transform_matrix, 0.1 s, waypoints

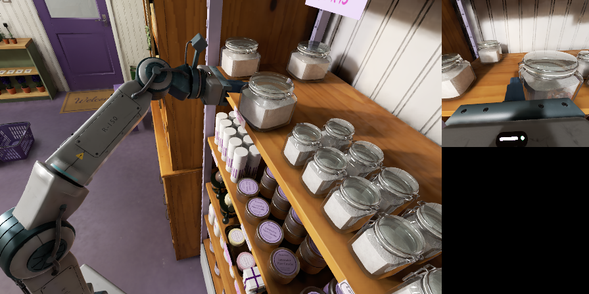R 569 -177 1669, 72 -68 -18, -68 -73 3, 0. Camera 85 -336 1926, 68 30 -67, 47 -88 7
matrix: 0.147 -0.683 0.715 0.569 -0.100 -0.730 -0.677 -0.177 0.984 0.028 -0.175 1.669; gripper: 0.000

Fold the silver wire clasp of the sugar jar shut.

matrix: 0.150 -0.687 0.711 0.553 -0.104 -0.726 -0.679 -0.155 0.983 0.028 -0.180 1.681
